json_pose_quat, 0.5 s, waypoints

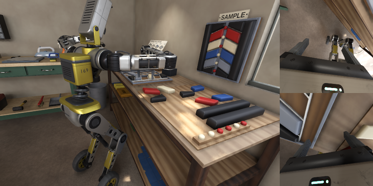R 386 -191 78, 2 -4 -100, 18 -98 4, 110. L 302 296 158, 0 0 -100, 0 -100 0, 110. Base. Camera -452 -774 364, 73 56 -39, 61 -79 3
{"right": {"position": [0.386, -0.191, 0.078], "rotation": [0.020, 0.996, 0.090, 0.007], "gripper": 0.110}, "left": {"position": [0.302, 0.296, 0.158], "rotation": [0.001, 1.000, 0.000, 0.000], "gripper": 0.110}, "base": [0.000, 0.000, 0.000]}

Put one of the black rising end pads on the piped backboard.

{"right": {"position": [0.272, -0.343, 0.076], "rotation": [0.007, 0.942, 0.336, 0.001]}, "left": {"rotation": [0.000, 1.000, 0.000, 0.001]}}
